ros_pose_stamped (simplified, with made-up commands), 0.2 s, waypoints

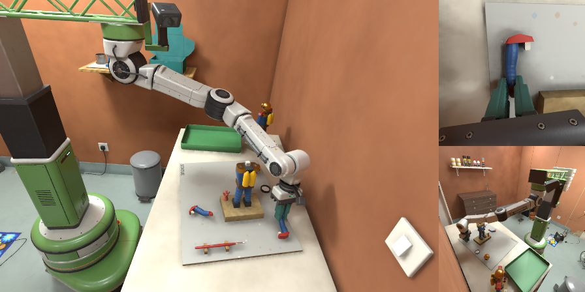R 892 -379 43, -6 -13 -99, -97 -25 9, 14. Base. Camera 568 -935 699, 12 84 -53, 99 -10 6
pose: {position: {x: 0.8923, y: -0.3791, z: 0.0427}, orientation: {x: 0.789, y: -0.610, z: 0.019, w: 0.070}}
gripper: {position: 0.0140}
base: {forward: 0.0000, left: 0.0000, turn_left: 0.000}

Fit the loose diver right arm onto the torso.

pose: {position: {x: 0.8919, y: -0.3794, z: 0.0691}, orientation: {x: 0.787, y: -0.610, z: 0.037, w: 0.088}}
gripper: {position: 0.0000}
base: {forward: 0.0001, left: 0.0000, turn_left: 0.000}
